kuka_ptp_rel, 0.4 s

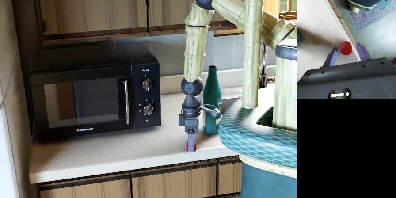R joints -87 57 2 119 -16 4 -15, 71 411 192, -1 2 -100, -88 -47 0, 58. Torso joints 870. Camera -1191 -263 913, 78 52 -35, 55 -84 -4

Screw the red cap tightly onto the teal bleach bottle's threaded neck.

PTP_REL {A1 -0.02, A2 0.38, A3 -0.01, A4 -0.24, A5 0.00, A6 -0.09, A7 -0.02}
GRIP(56.6)
